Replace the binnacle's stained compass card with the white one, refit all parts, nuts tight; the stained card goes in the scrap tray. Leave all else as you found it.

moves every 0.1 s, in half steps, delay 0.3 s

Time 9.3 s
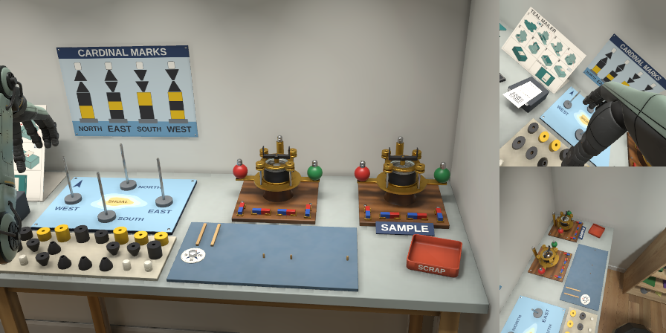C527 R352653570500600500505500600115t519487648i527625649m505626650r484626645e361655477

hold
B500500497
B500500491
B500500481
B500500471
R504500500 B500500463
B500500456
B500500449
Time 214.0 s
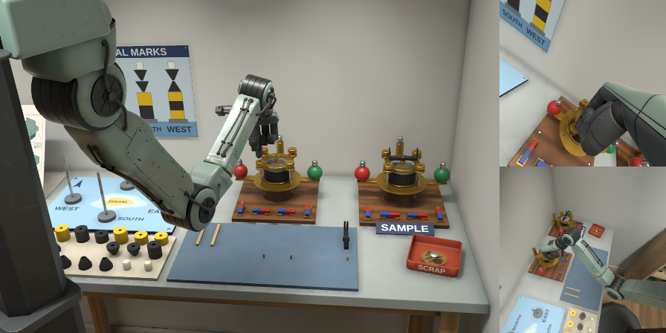C527 R496679606500600500515500599000t530557598i523560649m508552590r487547584e456661510

R504488482520520499500t498498499
R505494481523524500500
R506498479524522498500i499501501
R506500479524522498500
R506504479524524498500
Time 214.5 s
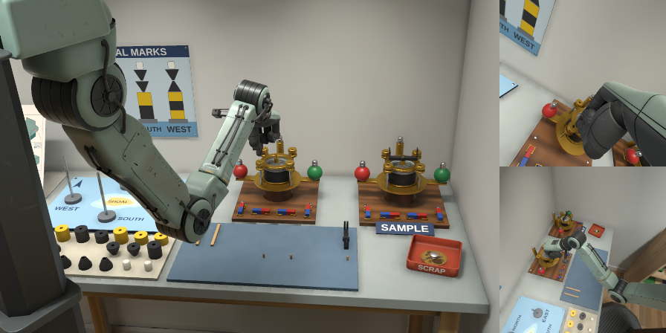C527 R496676604501599512527489596000t528554596i524556648m508552590r487548580e453665505

R503508480522522500500
R500520487515514499500
R501534496507506498500
R502538501
R500532500500502500500
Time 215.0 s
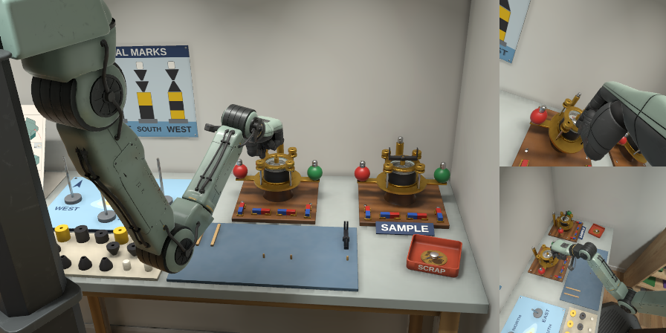C527 R498678599507594533546468583000t527553596i523557649m508552590r487548580e443673488

R500516500
hold
hold
R478500509
R460500521
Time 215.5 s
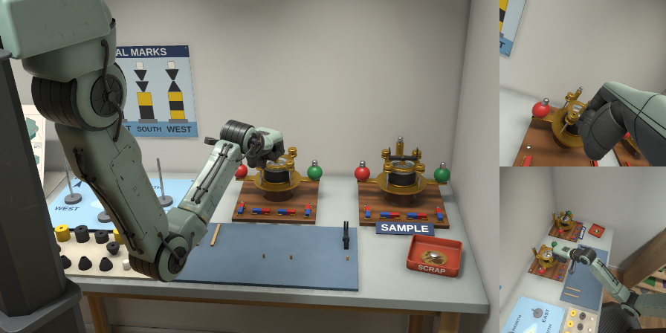C527 R498684599507594534547467582000t527553596i523557649m508552590r487548580e441674486

R466500540
R484500554
R514502544i499504502
R538502523i499505502
R541500498i499506502
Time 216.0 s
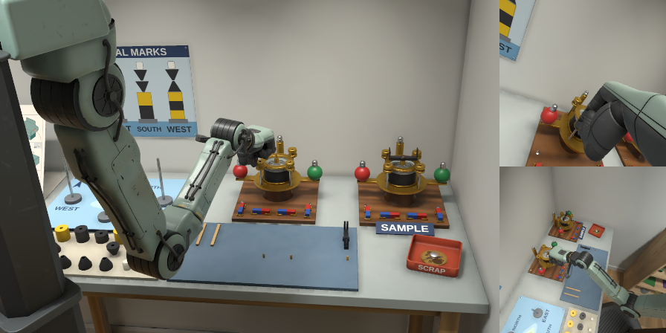C527 R491684605507594534547467582000t527552597i524553648m508552590r487548580e440674489

R536500479i499503501
R526500465i500501500
R512500462
R492500465i500499500
R474500473i500498500
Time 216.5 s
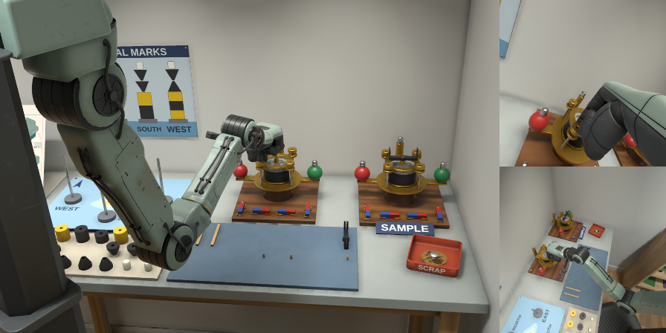C527 R500684605507594534547467582000t527553596i522563651m508552590r487548580e444673491

R462502492
R460500515i501496499
R465500542i501495499
R482502559500498500500
R511502545i500502501
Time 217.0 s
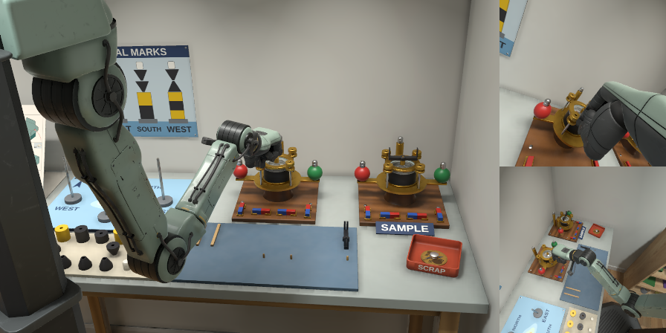C527 R496684599508594534548467581000t527553596i523558649m508552590r487548580e440675486

R537502520
R540500496i499503501
R535498481
R527498467
R515500459
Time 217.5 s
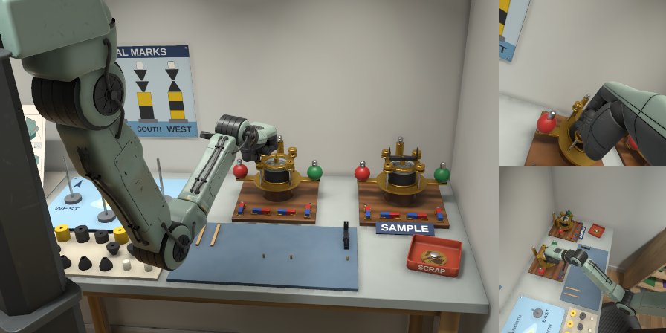C527 R495685609507594534547467582000t527553596i524558649m508552590r487548580e442672492

R491502460
R470500472i500497499
R462500492
R463500514
R473500539
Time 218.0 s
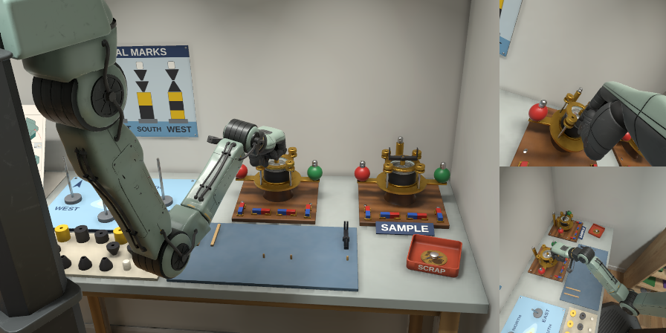C527 R499685600507594534547467582000t527553596i523557649m508552590r487548580e442674488

R489500551i500502501
R514500542i499504501
R536502522i499505502
R540502500i499504502
R541500481i499505502
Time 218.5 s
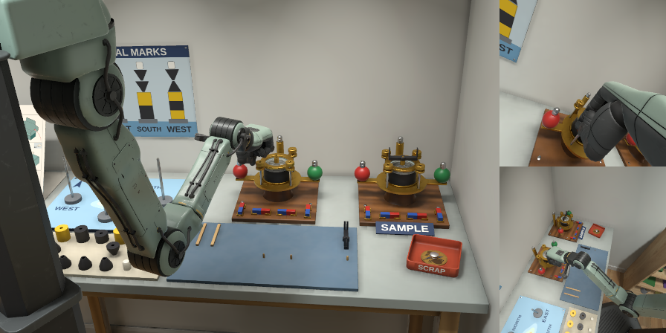C527 R492684608507594534547467582000t527552597i524552647m508552590r487548580e441673491

R532500465i500501500
R516500457
R491502460i500498500
R472500472
R462500492
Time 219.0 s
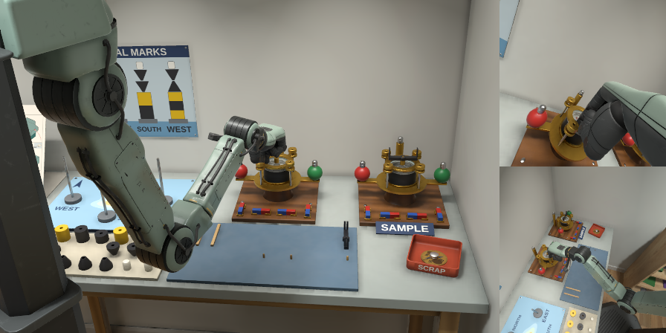C527 R501685604507594534547467582000t527553596i523560650m508552590r487548580e444673491

R462500516i500499500
R472502541
R488502555i500499500
R514502542i499504502
R537502520i499506502
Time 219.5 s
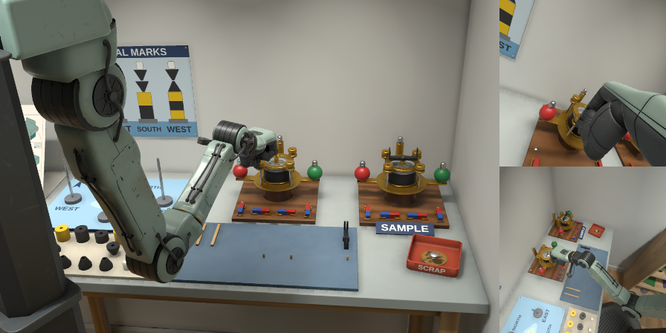C527 R493685601507594534547467582000t527553596i524555648m508552590r487548580e440675486

R541500498i499505501
R537498482
R528498466i499502501
R516500457i500499500
R491502460
